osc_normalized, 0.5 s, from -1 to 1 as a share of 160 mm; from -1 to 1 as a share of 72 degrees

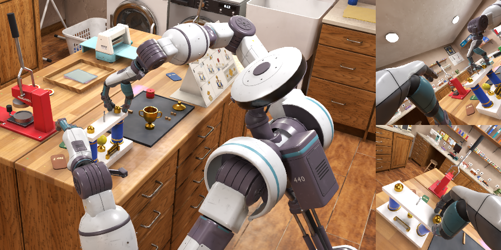R 691 79 182, 1 -2 -100, 95 31 0, 32, tips 21 32 153, 34 84 155, 9 84 154. L 565 430 223, 69 -31 -66, -59 28 -76, 119, tips 21 14 152, 30 -130 154, 6 -130 154. Base. Camera -403 1302 1081, 47 -73 -51, -81 -58 8

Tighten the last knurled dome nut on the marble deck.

[0.003, -0.006, -0.003, -0.004, 0.003, 0.614, 0.47, 0.000, 0.000, 0.000, 0.000, 0.000, 0.000, 0.000, 0.000, 0.000, 0.000, 0.000, 0.000, 0.000, 0.000, 0.000, -1.00, 0.000, 0.000, 0.000, 0.000, 0.000, 0.000, 0.000, 0.000, 0.000, 0.000, 0.000, 0.000]
